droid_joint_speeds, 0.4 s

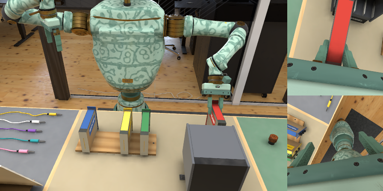R joints 136 74 -88 133 -111 143 -121, 298 -305 354, 0 -1 -100, -76 -64 0, 110. L joints 105 90 -113 126 -140 60 -148, 470 406 137, 58 -1 -81, -1 -100 1, 32. Torso joints 356. Base. Camera 1268 129 757, -82 -3 -56, -4 100 1

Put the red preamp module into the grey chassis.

[0.00, 0.00, 0.00, 0.00, 0.00, 0.00, 0.00, 0.00, -0.02, -0.18, 0.03, -0.19, 0.03, -0.06, 0.03, 0.80, 0.000, 0.000, 0.000, 0.000]
